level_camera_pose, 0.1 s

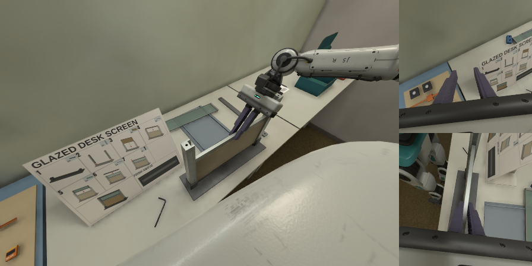R 131 381 312, -41 86 -29, -57 1 82, 11. L -506 225 76, -19 75 63, 96 0 29, 44. Base. Head -28 50. Camera 583, 0 77 64, 100 0 0
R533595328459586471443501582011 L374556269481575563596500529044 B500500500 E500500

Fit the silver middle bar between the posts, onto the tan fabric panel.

R533596328459586471443501582034
